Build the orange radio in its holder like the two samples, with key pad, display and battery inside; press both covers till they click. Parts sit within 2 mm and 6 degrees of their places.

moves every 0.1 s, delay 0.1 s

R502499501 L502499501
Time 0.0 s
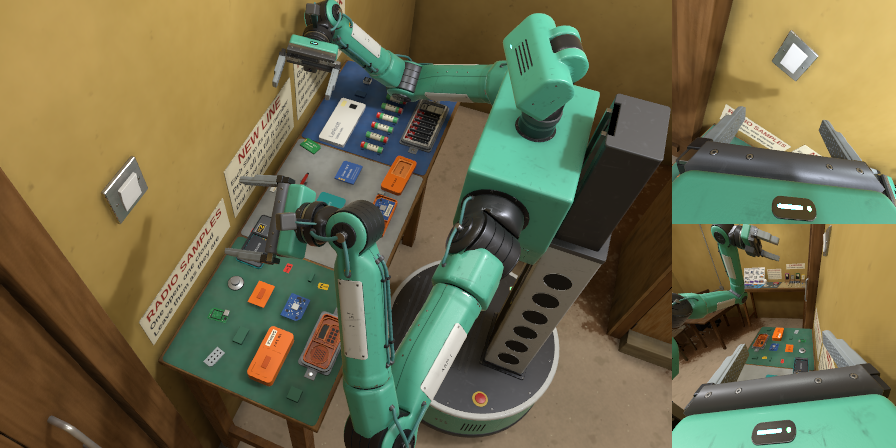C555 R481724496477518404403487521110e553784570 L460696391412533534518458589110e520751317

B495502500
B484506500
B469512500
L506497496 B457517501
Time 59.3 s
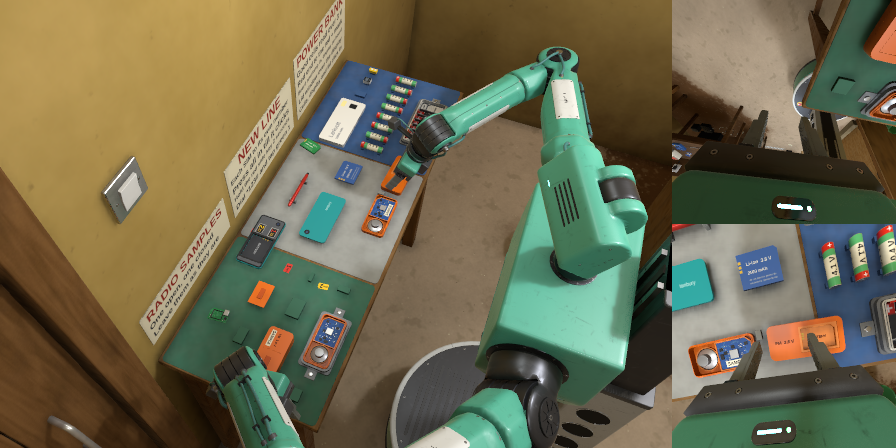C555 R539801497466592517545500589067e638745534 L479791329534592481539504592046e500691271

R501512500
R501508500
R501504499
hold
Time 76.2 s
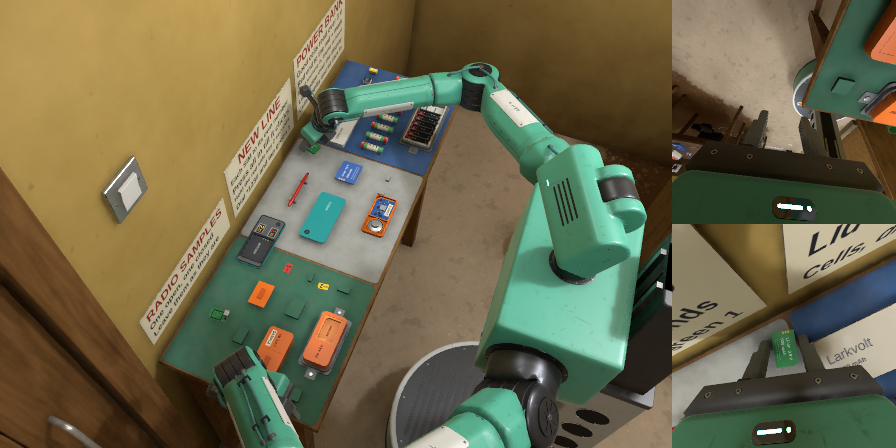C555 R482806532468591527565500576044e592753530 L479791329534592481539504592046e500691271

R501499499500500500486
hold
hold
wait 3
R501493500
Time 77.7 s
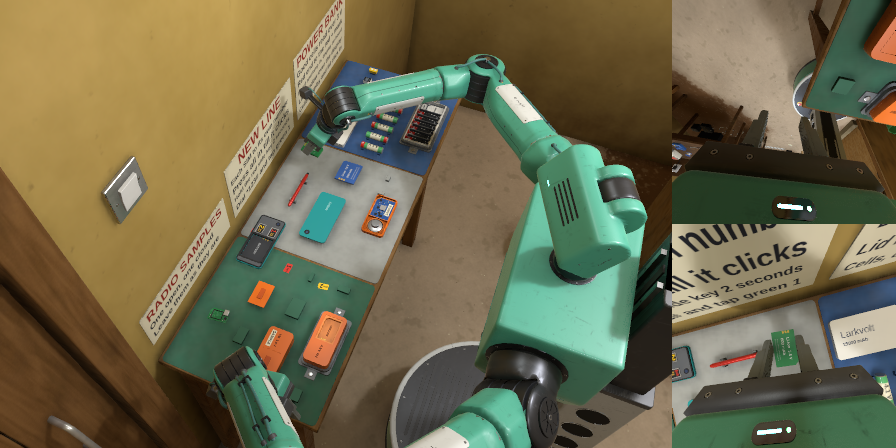C555 R484790509461589521540496591033e593747531 L479791329534592481539504592046e500691271

R507499438504479497500
R507499438504479497500
R507499439504479497500
R507499439503479497500e474497489
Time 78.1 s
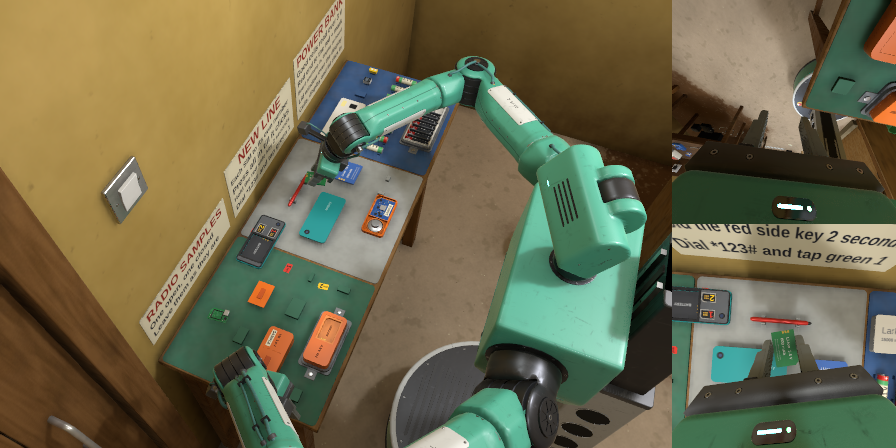C555 R487789482459590515510488599033e585747528 L479791329534592481539504592046e500691271

R508499439503478498500
R508499439503478498500
R508500439504479498500
R507499439504479499500
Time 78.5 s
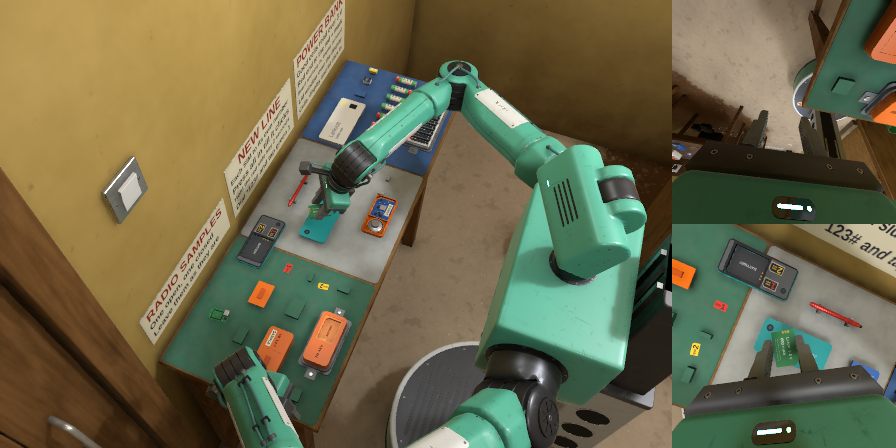C555 R489789455459591507477483596033e573746522 L479791329534592481539504592046e500691271

R507499439503478499500e468498480
R507499440503478499500e467497477
R507499440503479500500e465498472
R507499440503479501500e466499470
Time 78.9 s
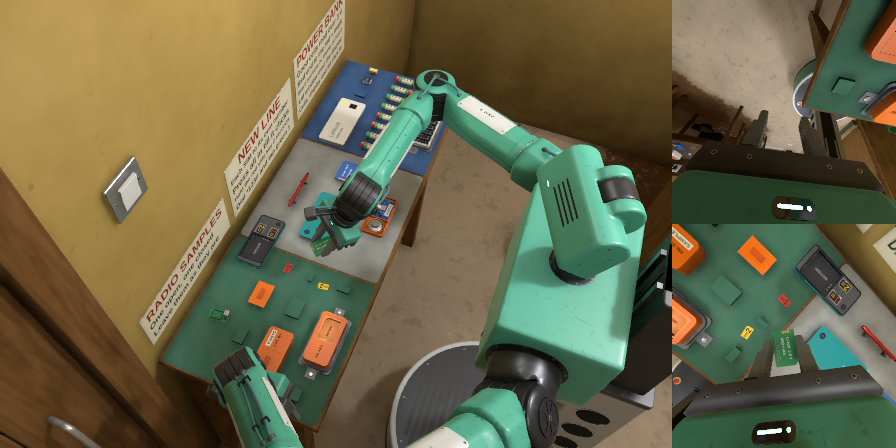C555 R491790429459591498448478582033e558745512 L479791329534592481539504592046e500691271

R507498440502479501500
R508498440501478499500
R508500440498477497500
R507503444493478494500
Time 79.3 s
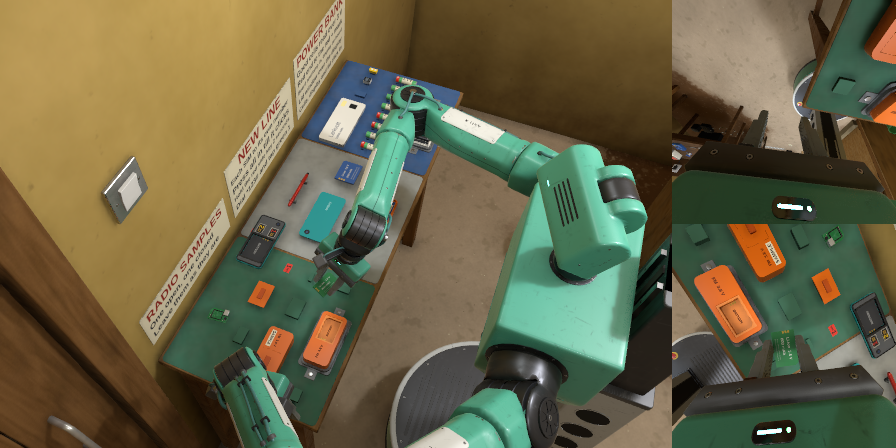C555 R494790402463592487423478560033e544745497 L479791329534592482539504592046e500691271

R506507451489479491500
R505510465487484491500
R503511479488490492500
R502510491492495495500
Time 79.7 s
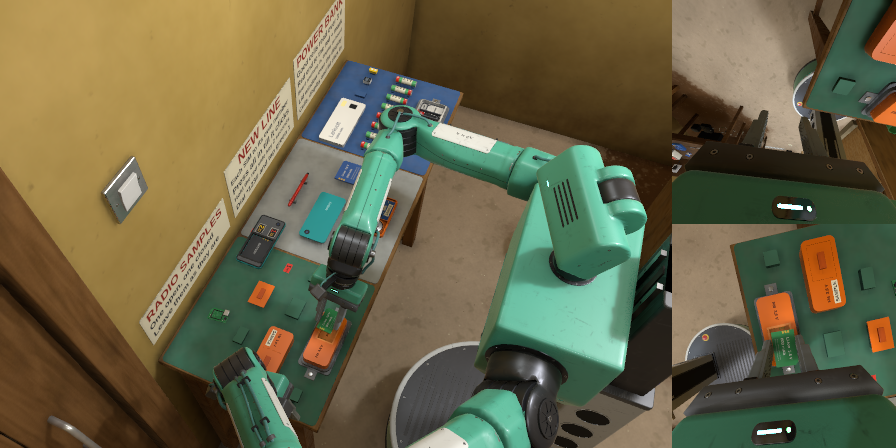C555 R495794386481592465409497542033e541754491 L479791329534592482539504592046e500691271

R502508498497498498500
hold
R501500501500500500500
hold
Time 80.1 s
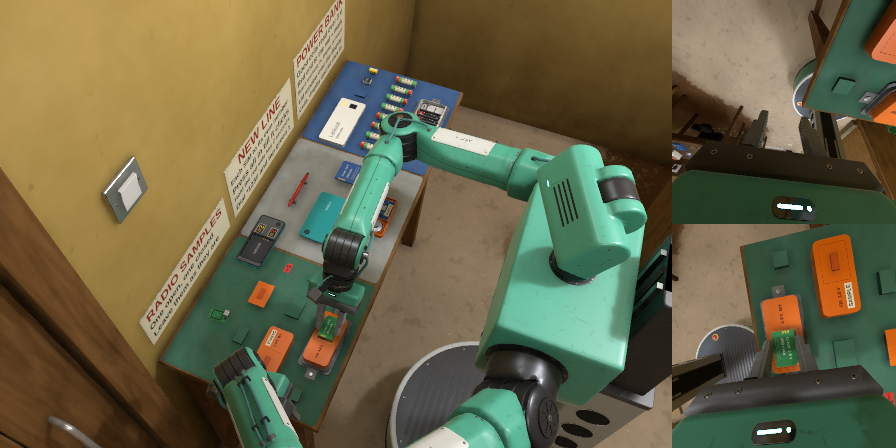C555 R496796385483591462408500540033e542757491 L479791329534592482539504592046e500691271

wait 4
R502499501
hold
R501499501
hold
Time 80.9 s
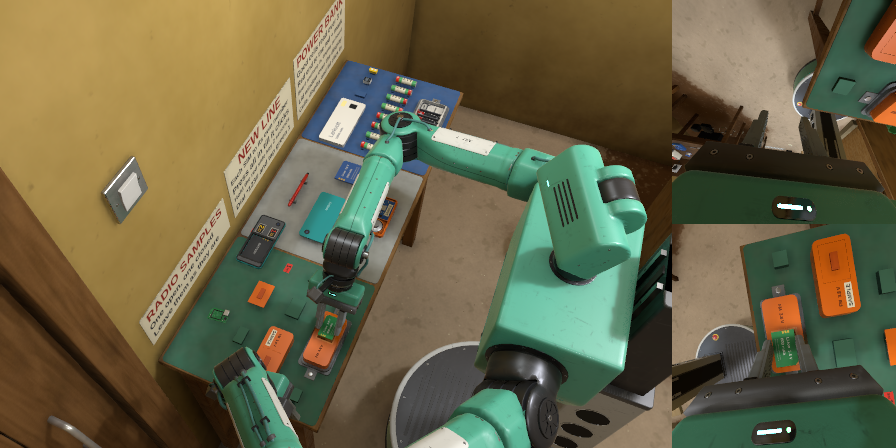C555 R496796385483591462408500540033e542757491 L479791329534592482539504592046e500691271

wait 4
R501502501
R501505502
R501507502
R501506501500500501500
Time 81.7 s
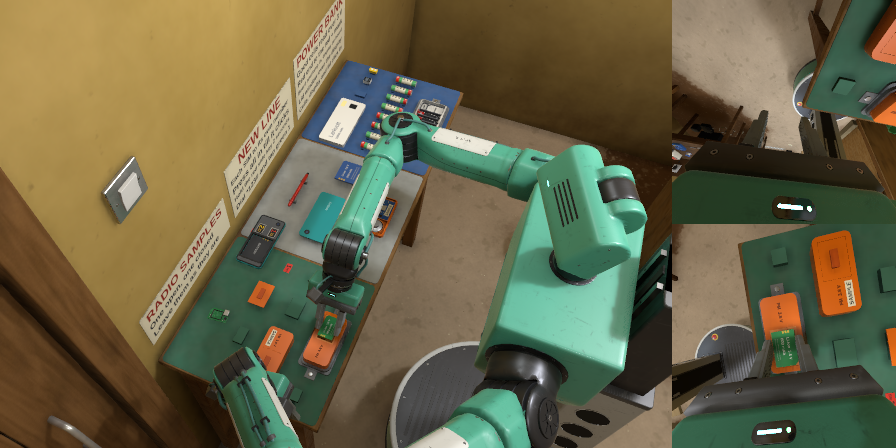C555 R495798386483591462408500540033e542758492 L479791329534592482539504592046e500691271

R501504501
R502502501
R502502500
R501502500
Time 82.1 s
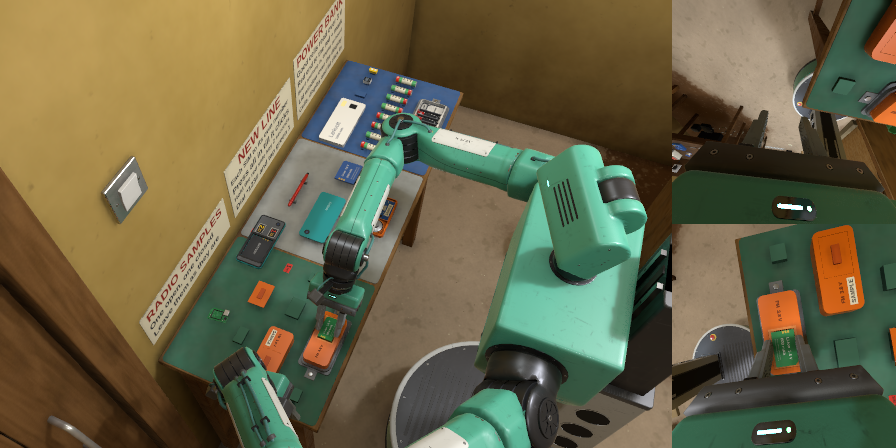C555 R496800386483591462408499540033e543759492 L479791329534592482539504592046e500691271

hold
R501502501
hold
hold
R501501501500500500510
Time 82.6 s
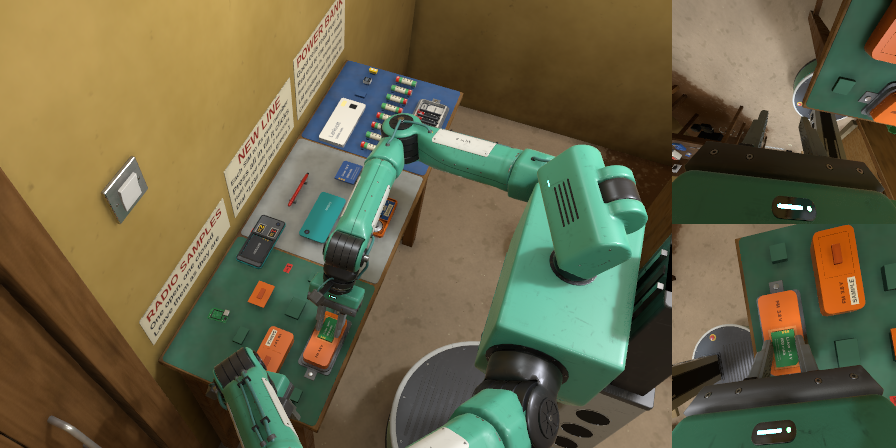C555 R496800386482591462408499540033e543759492 L479791329534592482539504592046e500691271

R501500501500500500505
hold
hold
hold
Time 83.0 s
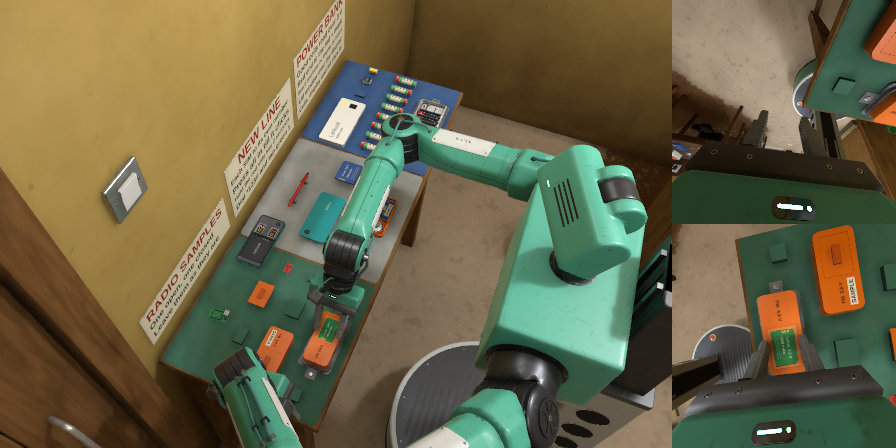C555 R495800386482591462408499540043e543759492 L479791329534592482539504592046e500691271

hold
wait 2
R502495500
R501490500501501500500
R498483502504504503500
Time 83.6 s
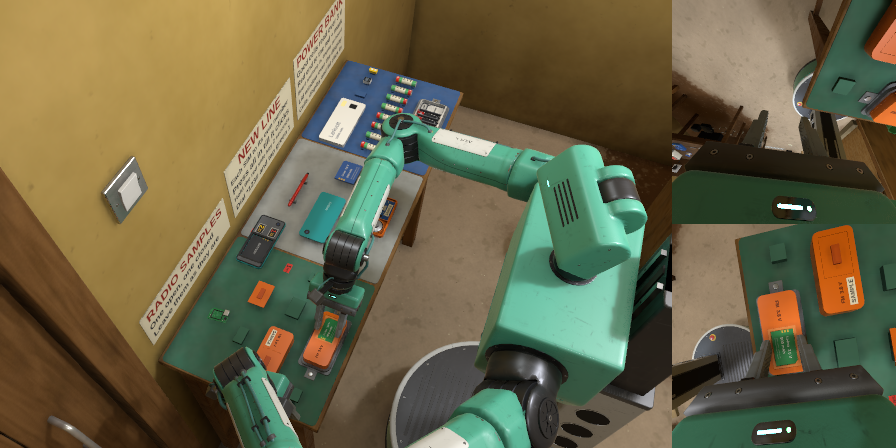C555 R496799386482591462408499540038e542758492 L479791329534592482539504592046e500691271

R494479505507509505500
R486480510508519507500
R478484516507529507500
R471491521502536505500
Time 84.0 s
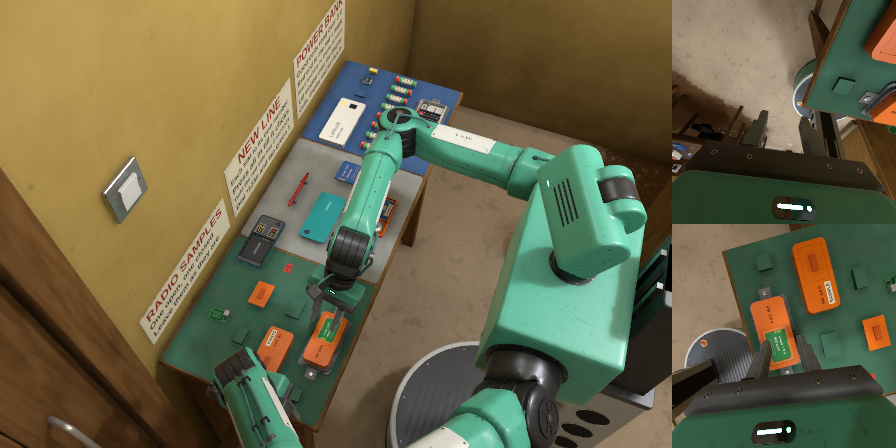C555 R491791389469592476419488558038e539749489 L479791329534592482539504592046e500691271

R467496524495538503497
R466499525489539500500e503509503
R466500525486539498500e503511502
R466499524487538497500
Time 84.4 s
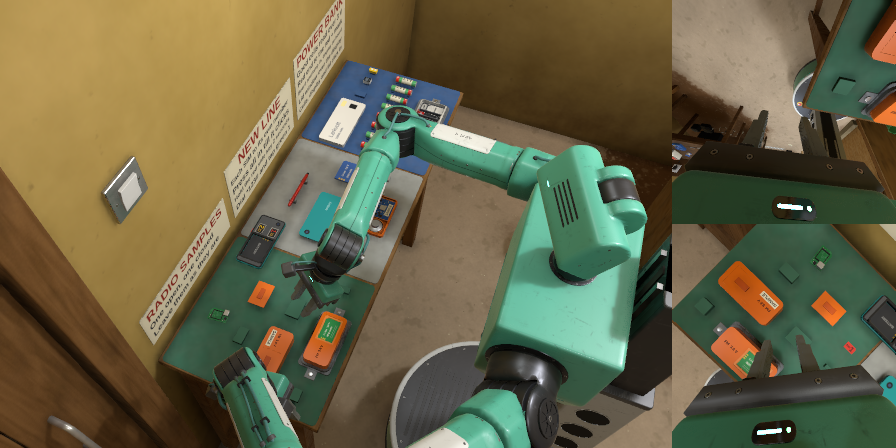C555 R476790399458590489464494593035e539751489 L479791329534592482539504592046e500691271

R466500524489538496500
R468502522494537496500
R472506520500533496500
R481509514504525497500
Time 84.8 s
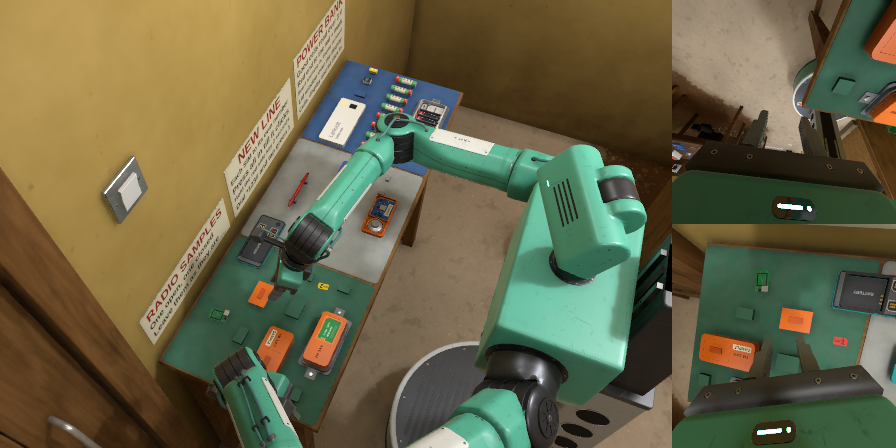C555 R462791409460592501519508598035e536753484 L479791329534592482539504592046e500691271

R490511509507516498500
R496509505506507499500
R500506502
R501503500
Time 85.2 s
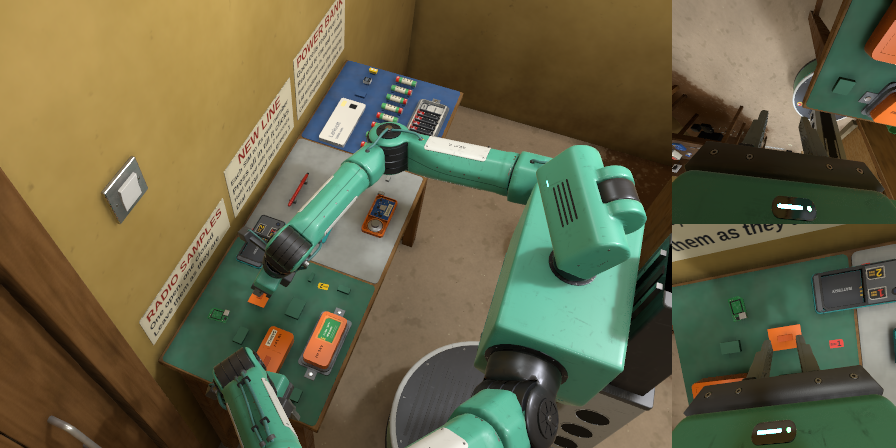C555 R457795413464592515539500592035e534753478 L479791329534592482539504592046e500691271

R502501500500500500500
hold
hold
R501499500
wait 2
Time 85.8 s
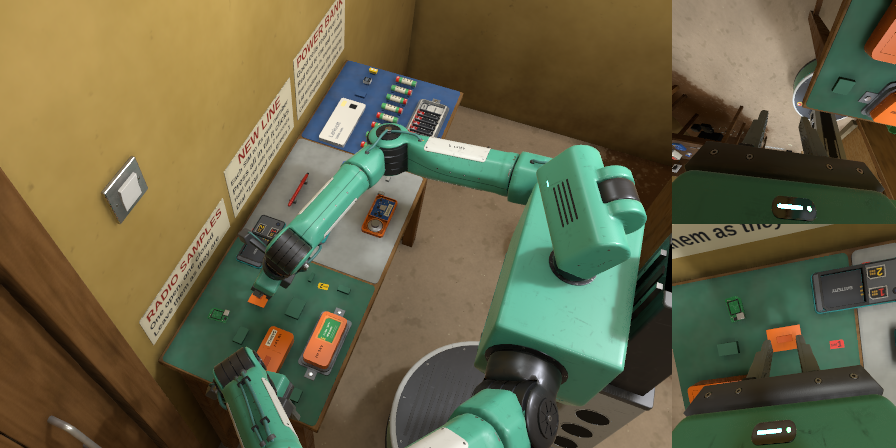C555 R457796412464592515539500592035e534753478 L479791329534592482539504592046e500691271

R499502501
R497506502
R496511502
R496513502
R498513501
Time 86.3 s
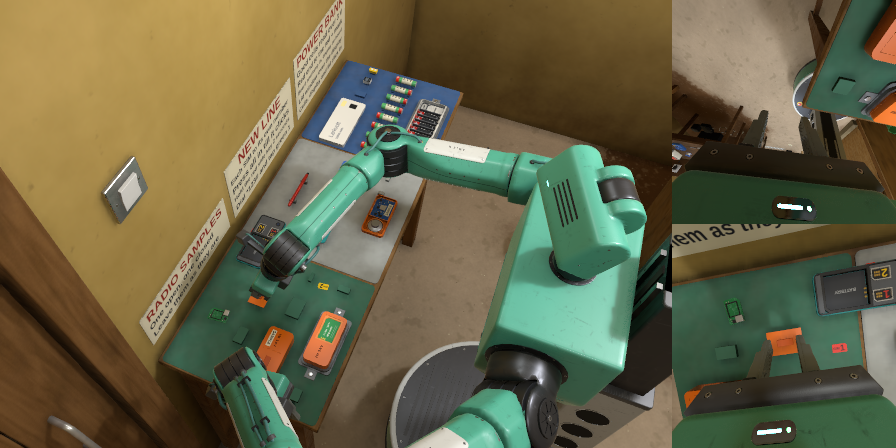C555 R456800413464592515538500592035e534755477 L479791329534592482539504592046e500691271

R499512501
R501509501
R501505501
hold
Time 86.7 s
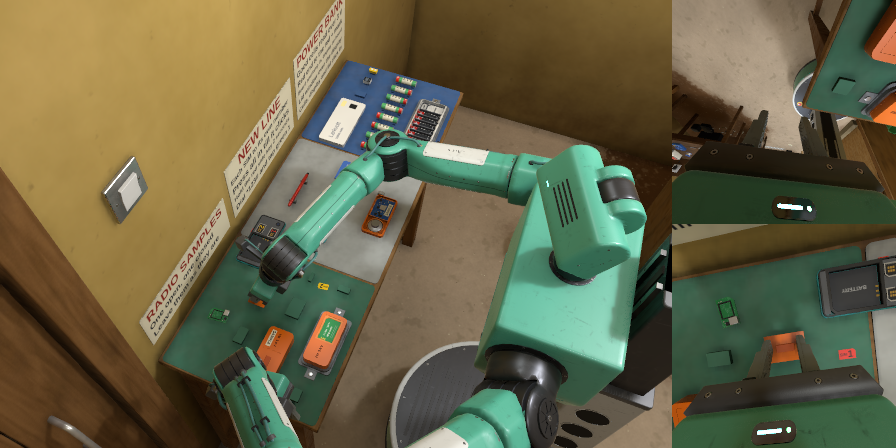C555 R455804413464592515538500592035e534757477 L479791329534592482539504592046e500691271

hold
hold
R501500500
R501499500500500500484
hold
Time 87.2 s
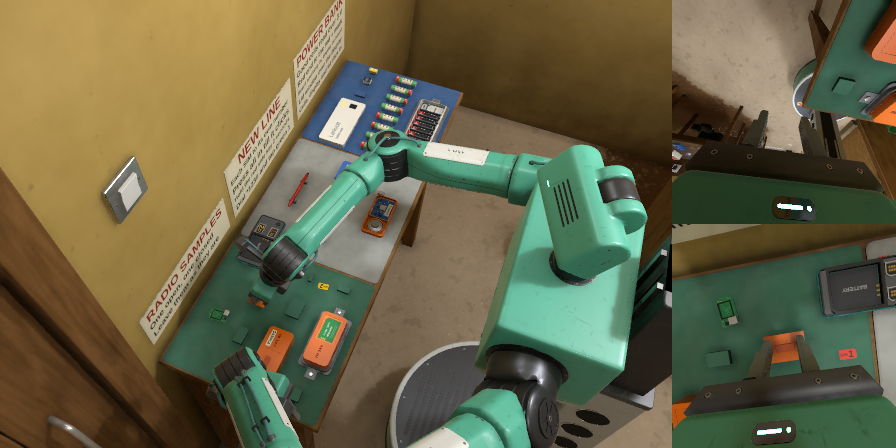C555 R455804413464592515538500592027e534757477 L479791329534592482539504592046e500691271

R502499501
hold
hold
R501499500500500500490
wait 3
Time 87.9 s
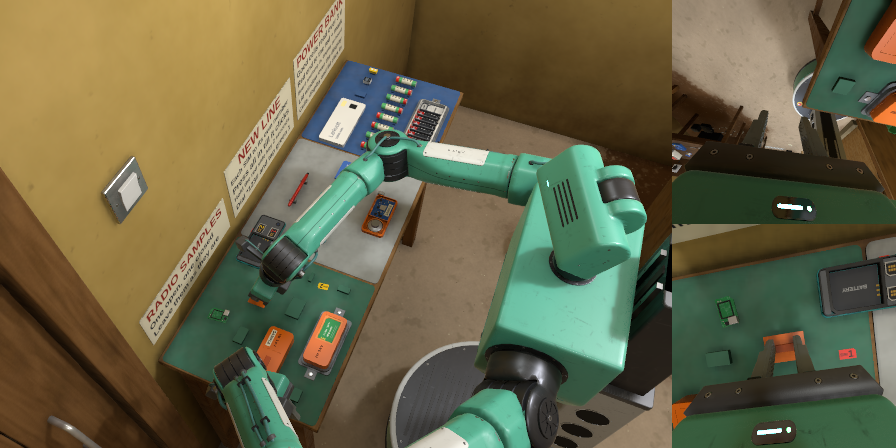C555 R455804413464592515538500592027e534757477 L479791329534592482539504592046e500691271

R501493501
R502487500498500501500
R506479497494499503500
R513474493491498504500
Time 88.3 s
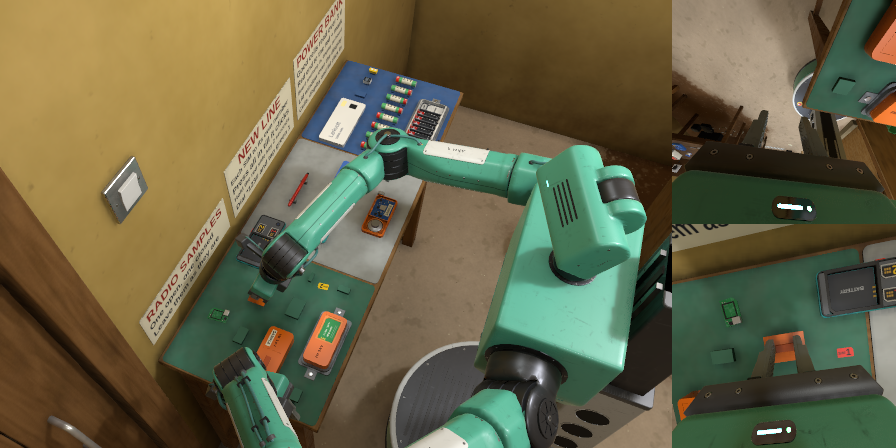C555 R456800412462592512538504592027e535756479 L479791329534592482539504592046e500691271

R526473486487497505500
R538476477485497505500
R547484472489498502500
R552493469495500498500
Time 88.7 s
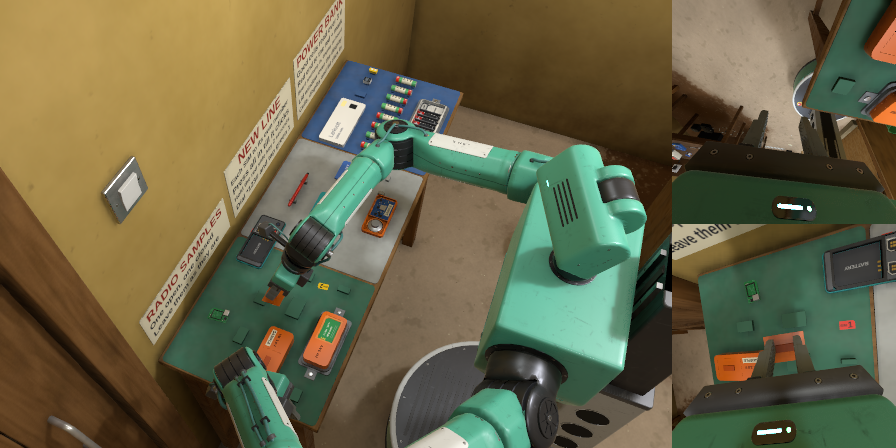C555 R470790404456590493534523591027e539759487 L479791329534592482539504592046e500691271

R550502469504501495500
R544508472512502493500
R532512480515503494500e481490467
R520514488514503496500e484484473
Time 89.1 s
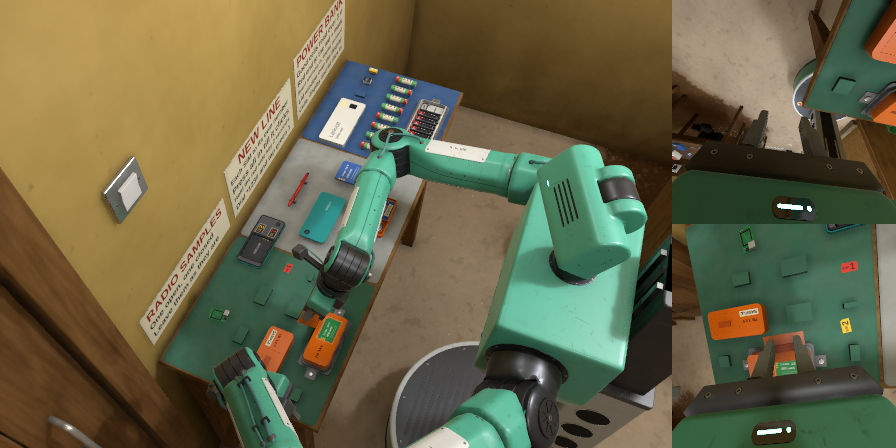C555 R488793392463593506538509592027e534757477 L479791329534592482539504592046e500691271

R510512496509502497500e490485483
R505508500504501499500e496489495
R502504501
hold
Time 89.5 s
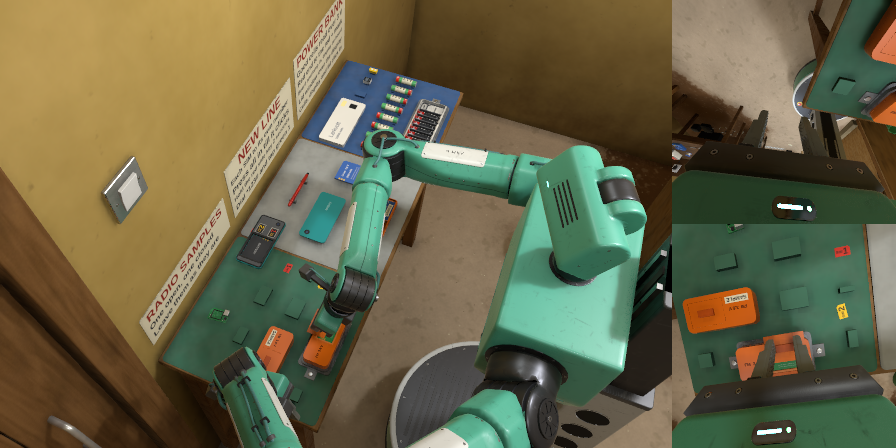C555 R490797391465593515540500592027e531752473 L479791329534592482539504592046e500691271

hold
hold
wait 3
R503500500
R505501499
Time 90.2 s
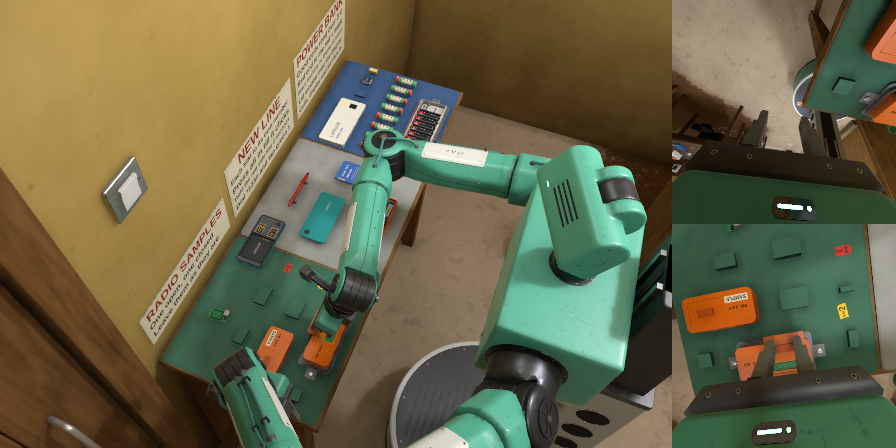C555 R490797390465593515540500592027e531752473 L479791329534592482539504592046e500691271

R507501497
R509501496
R510501497
R509501497
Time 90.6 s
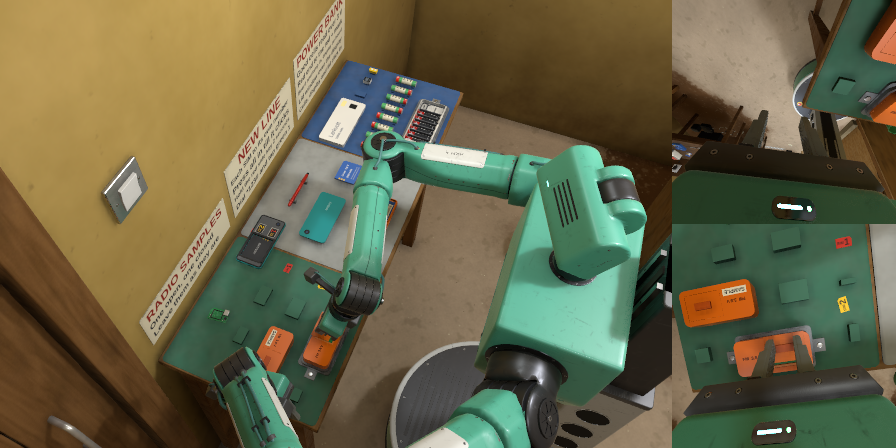C555 R493798389465593515540500592027e531753472 L479791329534592482539504592046e500691271

R506501498
R503501499
R502501501
R501501501
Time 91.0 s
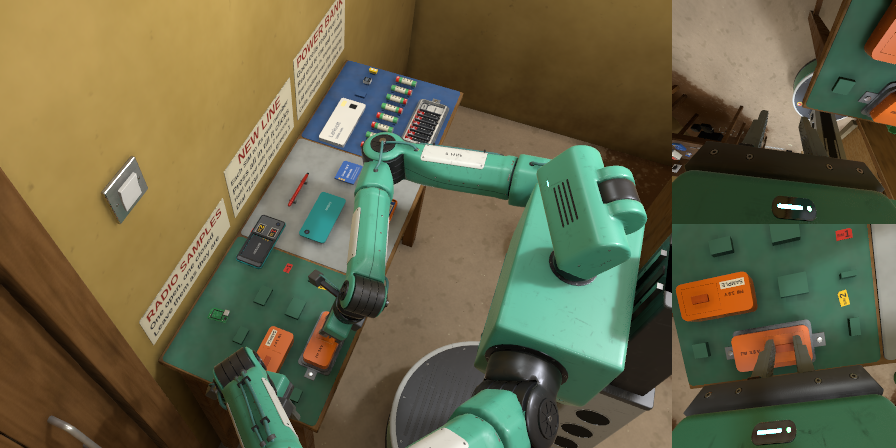C555 R495799388465593515540500592027e531754471 L479791329534592482539504592046e500691271

R501501501
R501502500
hold
R501502500
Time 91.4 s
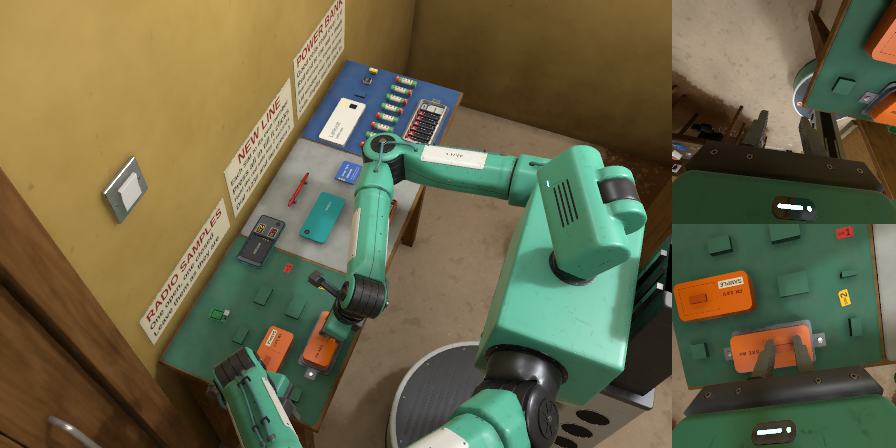C555 R495800388465592515540500592027e531754471 L479791329534592482539504592046e500691271

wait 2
R502504501
R502506501
R502510501
R502514501
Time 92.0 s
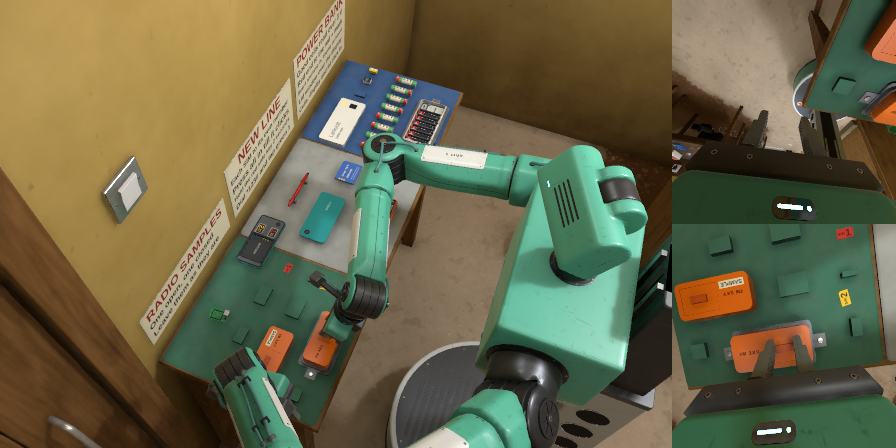C555 R495800388464592515540500592027e531755471 L479791329534592482539504592046e500691271

R501517501
R501519501
R501520501
hold
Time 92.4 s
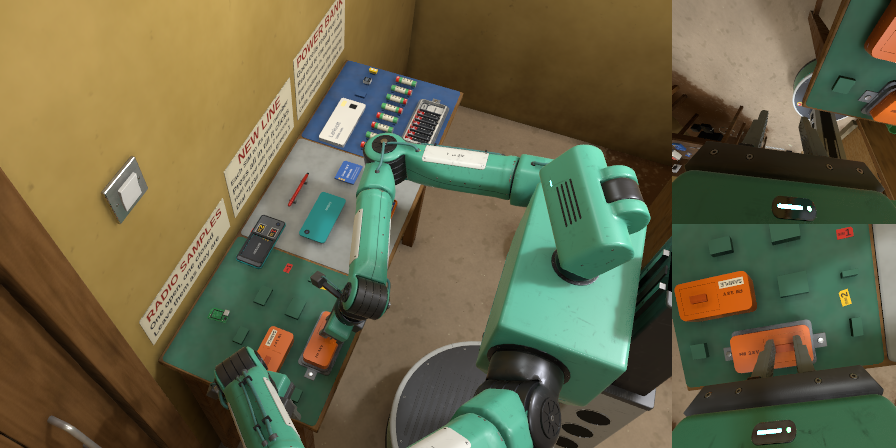C555 R495800388463592515540501592027e531755471 L479791329534592482539504592046e500691271

hold
R501514501
R501509501
R501505501
R501501501
